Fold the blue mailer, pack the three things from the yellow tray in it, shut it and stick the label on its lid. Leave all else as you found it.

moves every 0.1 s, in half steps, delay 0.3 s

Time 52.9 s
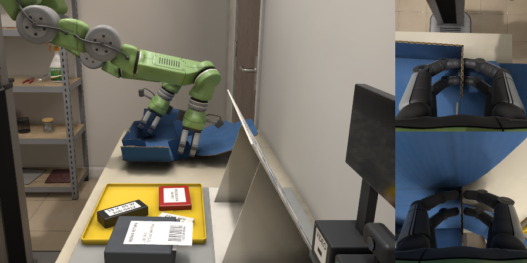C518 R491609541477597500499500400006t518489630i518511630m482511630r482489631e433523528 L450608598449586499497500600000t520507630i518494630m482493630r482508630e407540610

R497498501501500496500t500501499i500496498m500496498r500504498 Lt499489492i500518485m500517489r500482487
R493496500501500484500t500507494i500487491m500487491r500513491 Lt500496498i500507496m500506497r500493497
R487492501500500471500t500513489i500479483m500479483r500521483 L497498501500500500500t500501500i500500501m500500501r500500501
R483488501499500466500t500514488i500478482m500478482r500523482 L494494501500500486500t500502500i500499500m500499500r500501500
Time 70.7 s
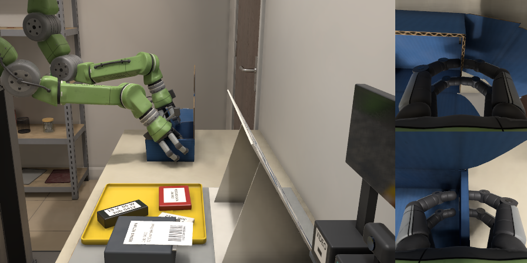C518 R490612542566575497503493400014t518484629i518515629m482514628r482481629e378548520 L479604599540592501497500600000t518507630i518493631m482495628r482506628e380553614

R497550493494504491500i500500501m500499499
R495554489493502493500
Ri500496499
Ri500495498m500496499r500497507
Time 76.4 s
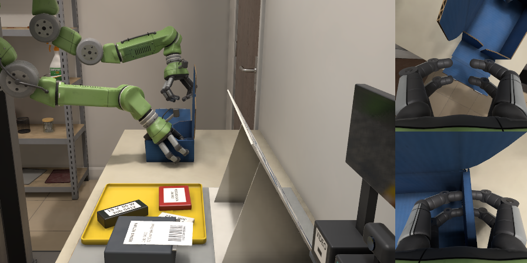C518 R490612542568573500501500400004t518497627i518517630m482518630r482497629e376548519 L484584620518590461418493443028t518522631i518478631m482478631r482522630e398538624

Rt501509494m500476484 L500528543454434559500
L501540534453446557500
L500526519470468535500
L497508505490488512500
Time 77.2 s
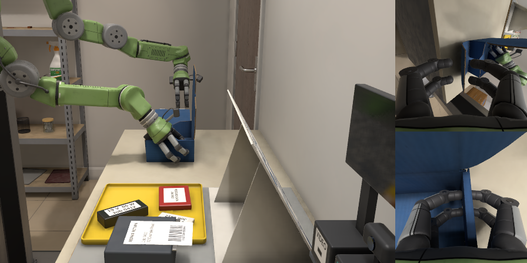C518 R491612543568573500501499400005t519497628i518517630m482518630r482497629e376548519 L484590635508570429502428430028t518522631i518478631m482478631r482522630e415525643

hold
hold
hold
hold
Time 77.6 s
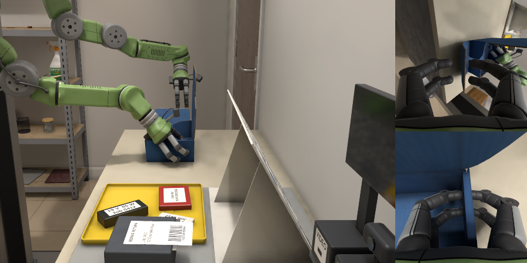C518 R491612543568573500501500400005t519497628i518517630m482518630r482497629e376548519 L484590635508570429501429430028t518522631i518478631m482478631r482522630e415525643

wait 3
L488520492498496499500t500496500i500505500m500505500r500495500e486520496
Re497504498 L477540487497494498500e475536491
L473550487494492498500t500496500i500505500m500505500
L475548486492492497500t500497500i500504500m500504500r500496500
L484550470492494497500
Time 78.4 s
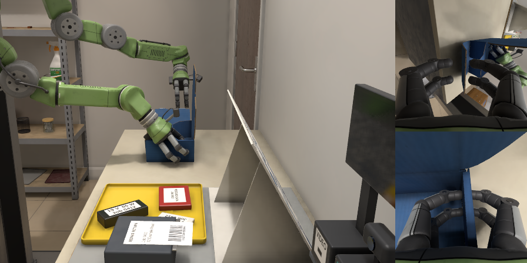C518 R491612543568573500501500400005t519497628i518517630m482518630r482497629e376548519 L484592635509570429501429430027t518521631i518478631m482478631r482521630e413527643

L496542455493494496500t500502500i500501500m500501500r500499500
L501512443492494495500t500501500i500499500m500499500r500502501
L503480437492494495500t500503500i500496500m500496500r500505501
L502468435494492494500t500503500i500495500m500495500r500507501
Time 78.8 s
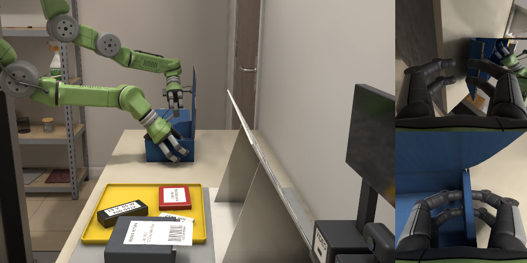C518 R490612542568573500501499400005t519496628i518517630m482518630r482497629e376548519 L479603631514566426504425434017t518516630i518484631m482484631r482516630e409534641

L501472436496492492500t500502500i500497500m500497500r500505501
L502480439496492492500t500504500i500495500m500495500r500507500
L502486442496490492500t500502500i500498500m500498500r500504500
L503492445496488492500t500505500i500494500m500494500r500508500
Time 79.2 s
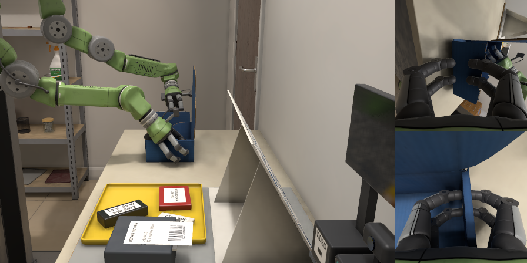C518 R490612542568573500501499400005t519496628i518517630m482518630r482497629e376548519 L480601618520561423504421439022t518519631i518481631m482481631r482520631e403537634

L502500446496488492500t500504500i500496500
L500510452497490493500m500490504
L503512463498492492500m500495502
L501504469499490490500m500499500r500499501
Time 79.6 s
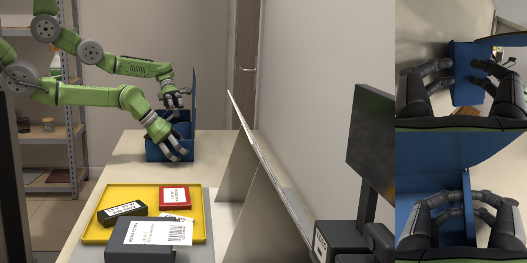C518 R490612542568573500501499400005t519496628i518517630m482518630r482497629e377548519 L481597605530557423504419442032t518524630i518476631m482481627r482527630e393540626

L500496474501486491500r500497501
L498494484502490494500r500496501
L500498493503496495500i500501500r500500501
Re496500499 L502504494518496495500t500497499i500505498m500506498r500495498e479508489
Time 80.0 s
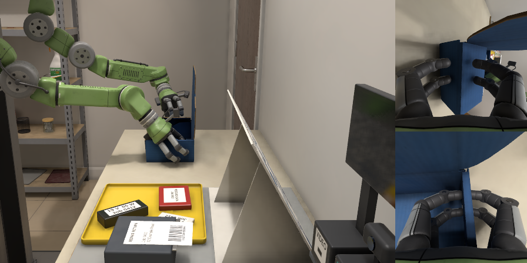C518 R490612542568573500501499400005t519496628i518517630m482518630r482497629e376548519 L482599599537554425503418443036t518526630i518474631m482473631r482532630e388542623

L503508492535492494500t500496499i500506498m500506498
L504508491540490493500i500505498r500494498
L505508492542490491500r500495499
L507514493544490491500
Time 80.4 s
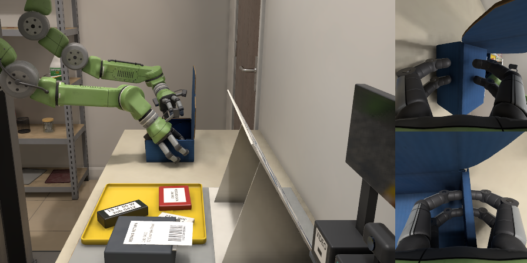C518 R490612542568573500501499400005t519496628i518517630m482518630r482497629e377548519 L482598597543557430503421438035t518526630i518475631m482474630r482532631e383543621

L507518493545490489500
L506518494547492487500
L505518496545492486500
L505516496540494486500t500498500i500503500m500503500r500496500
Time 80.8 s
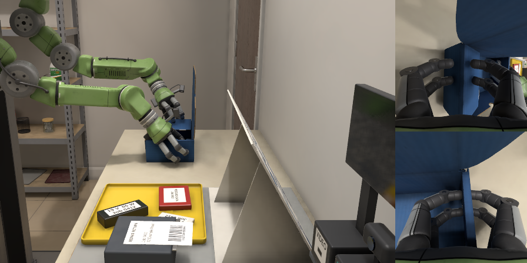C518 R490612542568573500500499400005t519496628i518517630m482518630r482497629e377548519 L484601596552574457505448415026t518522629i518480629m482478629r482528629e375543617

L504514498537496484500t500497499m500504499r500495499
L506514499535496483500t500497499i500504499m500505499r500494499
L506514499537496484500t500496499i500505499m500505499r500493498
L504512501535498490500t500496499i500506498m500505499r500493498
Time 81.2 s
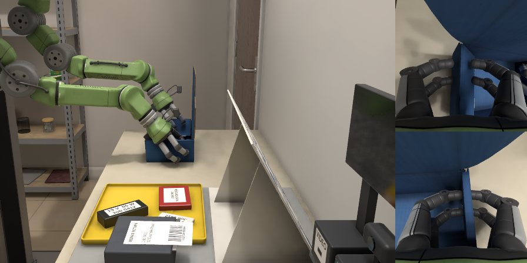C518 R490612542568573500500499400005t519496628i518517630m482518630r482497629e377548519 L485605596560578482506473404025t518522630i518481629m482479629r482528629e372543616

L502508504531500496500t500495499i500506498m500506498r500493498
L499504504519500500500t500496499i500506498m500506498r500492498
Rt499510493i501478486m501476484r501520483 Li500507497m500506498r500491498
L501502503494500501500t500498499i500507497
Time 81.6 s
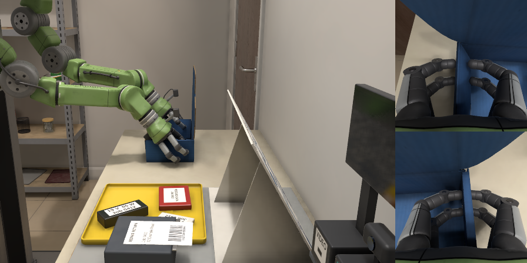C518 R490612542568573500501499400005t519496628i518517630m482518630r482497629e377548519 L486607596568573503506499400017t518517628i518485628m482483628r482523628e372545615

Ri501478486m501476484r501520483 L499502504486500500500t500498499i500508497m500506498r500490497
Ri501478486m501476484r501520483 L499500504481500500500t500497499i500508497
L499500504479500498500t500496498m500507497r500490496
L499498504479500498500t500495497m500508496r500490495
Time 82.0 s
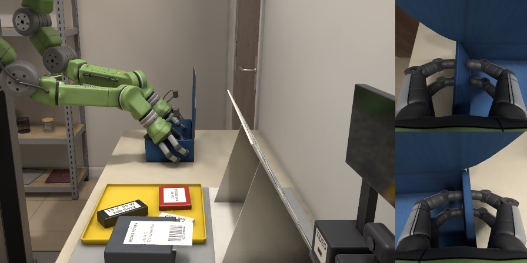C518 R491612542568573499500499400005t518496628i518517630m482518630r482497629e377548519 L487607597568573507506504400012t518514628i518486628m482486627r482522628e372545615

L499498502479500498500t500494496i500507496m500509496r500490495
L501498503479500498500t500493495
L501498503479500498500t500492495m500511495r500491495
L500498500487498498500t500491494i500506497m500512495r500490495
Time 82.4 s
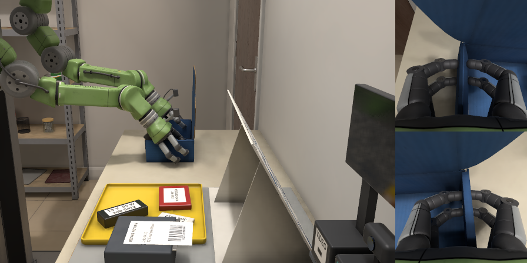C518 R491612542568573500500499400004t518496628i518517630m482518630r482497629e377548519 L486607597569573495506487401011t518516629i518489627m482486627r482519628e370545616

Lt500489493m500513494
Lr500490495
Lt500488492i500506497m500514493r500490494
hold
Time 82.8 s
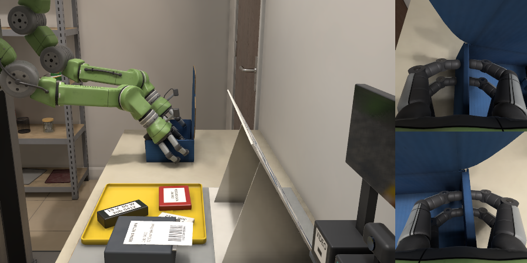C518 R491612542568573500500499400004t518496628i518517630m482518630r482497629e377548519 L486607597569571487505477403010t518517629i518491626m482485627r482518628e369545616

Lt501487491i500508496m500516492r500489493
hold
L500500500498498499500i500509495m500517491r500488493
L500510500510498499500t499486490m500518490r500487492
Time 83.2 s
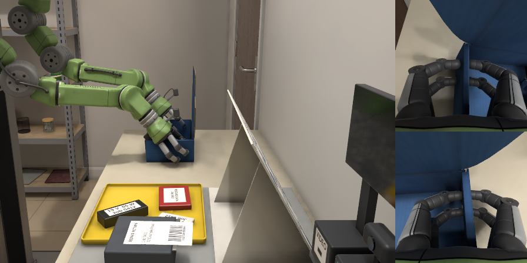C518 R491612542568573500500499400004t518496628i518517630m482518630r482497629e377548519 L486607597569571487506477403010t517517629i518491626m482485627r482517628e369545616

L500520500521498502500
L498528499525498502500
L497536498527500503500t501487492i500509497m500515493r500489495
L495544497528500504500t501490496i500512494r500489495
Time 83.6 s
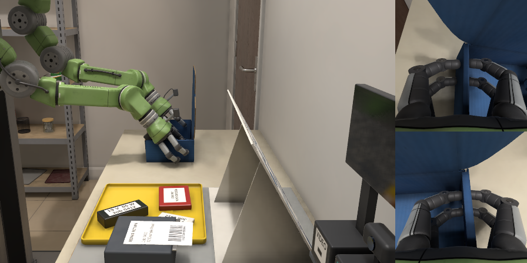C518 R490612542568573500500499400004t518496628i518517630m482518630r482497629e377548520 L487607597569571492505484402009t518516628i518491626m482487626r482516627e370545616

L494548498527498506500t501492498m500512496r500492497
L494542498517498504500t500495500i500511494m500510497r500494498
Lt500499501i500508496m500506499r500498500
Lt500502502i500504499m500502501r500502502
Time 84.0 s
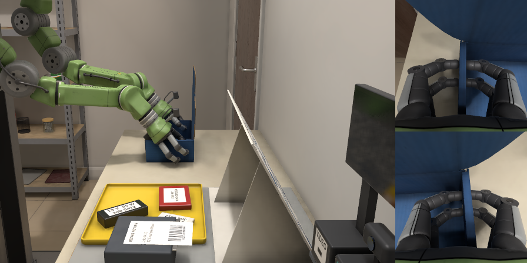C518 R490612542568573500500499400004t518497628i518517630m482518630r482497629e377548520 L487609598569572505505501400006t518512625i518490626m482489624r482512624e373546615

L494538501t500504502i500501500m500499502r500505503
Lt500505502i500499501m500496502r500508503
Lt500505502i500498501m500495502r500508503
Lt500503503i500496504m500495504r500501504
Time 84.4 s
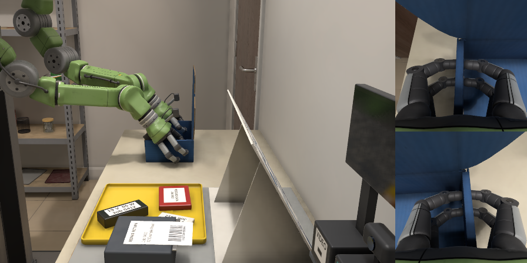C518 R490612542568573499500499400004t518497628i518517630m482518630r482497629e377548520 L487611598567574509505507400007t519511626i518488627m482489626r482512625e375546614

Li500496504r500498503
L497536505505496492500i500497504
L496542507
L495548511507500493500
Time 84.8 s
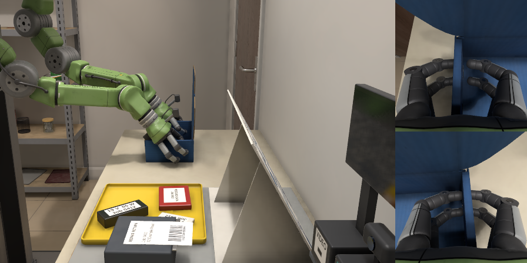C518 R490612542568573499500499400004t518497628i518517630m482518630r482497629e377548519 L487612597565575508504507400016t519516629i518485628m482485628r482520629e375546614

L493552514i500502499m500502499
L489552517r500503507
Li500504498r500504509
Li500505498m500503499r500505510
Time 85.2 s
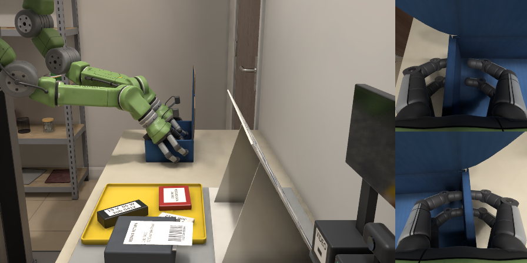C518 R490612542568573499500499400004t518497628i518517630m482518630r482497629e377548520 L488613596567573511506509401021t519517631i518480633m482482631r482514625e376546613

L489550517t500497500i500503498m500501499r500505509
L489544517503502499500t500495500r500502507
L489538517501502498500
L489532517499502497500t500496500i500502499m500501500r500501506
L490524515497502498500t500497500
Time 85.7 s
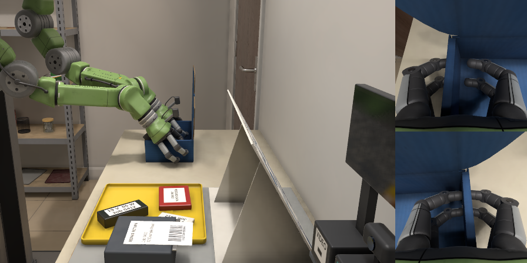C518 R490612542568573499500499400004t518497628i518517630m482518630r482497629e377548520 L488613596567573510507508401020t519515631i518480632m482481631r482514625e376546613

L490512515494504498500m500501500r500501506
L490502515491504496500t500498500r500500505
L494502513t500498500r500499503
L495504508t500498500i500501499r500496501
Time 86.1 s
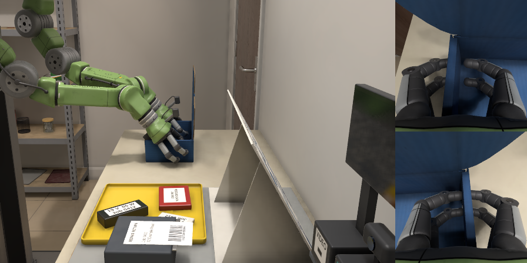C518 R490612542568573499500499400004t518496628i518517630m482518630r482497629e377548519 L488613596567574509508505400015t519511631i518480632m482480631r482513626e376546614

L494506506497508498500t500498500r500495500
L494508506t500498500r500495500
Lt500498500r500495500
Lt500497500r500495500
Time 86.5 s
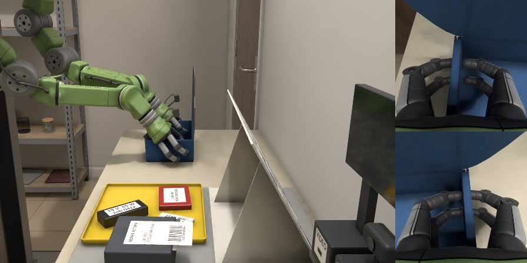C518 R490612543568573499500499400004t518496628i518517630m482518630r482497629e377548520 L487611597568573508510502400011t519508630i518482631m482481631r482511630e374546614

Lt500502500i500501500m500502499r500499500
Lt500496496i500511495m500511494r500492494
Lt500491492i500519489m500520489r500484488 B500499500
Lt500486489i500524484m500525484r500479483 B499493500
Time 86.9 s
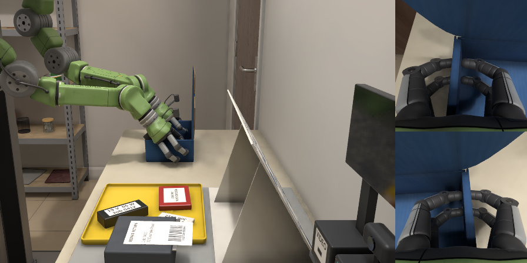C518 R490612543568573499500499400004t518496628i518517630m482518630r482497629e377548520 L487611597568573507509502400009t519506631i518482631m482481631r482506631e374546614

Lt500488491i500522485m500523485 B497481501
B496467501
Lr500481485 B494455501
B493448502
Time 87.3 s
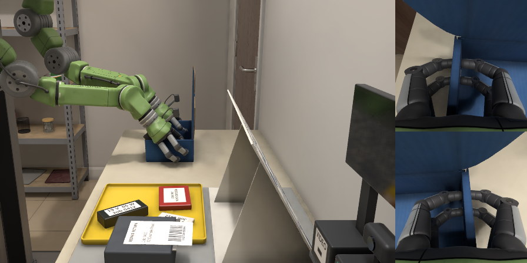C518 R490612542568573499500499400004t518496628i518517630m482517630r482497629e376548516 L487612596567573507509501400005t519505629i518484630m482484630r482504629e374546611

B493445502
B493446502
B493451502
B494460502
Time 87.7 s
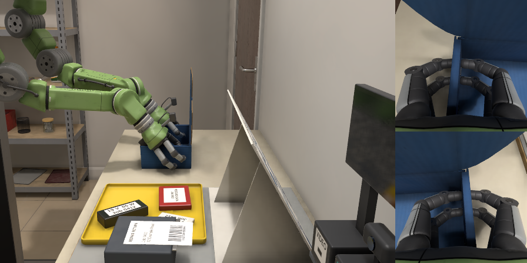C518 R488612525568573500500499400004t518496628i518517630m482517630r482497629e375548501 L485612579567573508509502400005t519505629i518484630m482484630r482504629e372546595

B496471501
B498484501
hold
hold
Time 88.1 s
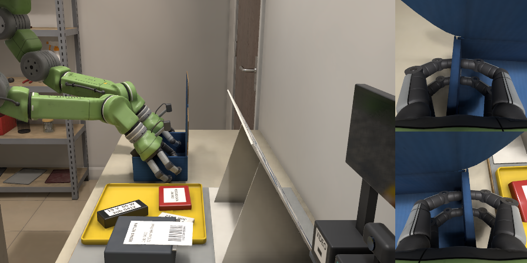C518 R486612502568573500501499400004t518496628i518517630m482517630r482497629e373548476 L483612556567573508510502401005t519505629i518484630m482484630r482504629e369546571

hold
hold
hold
hold
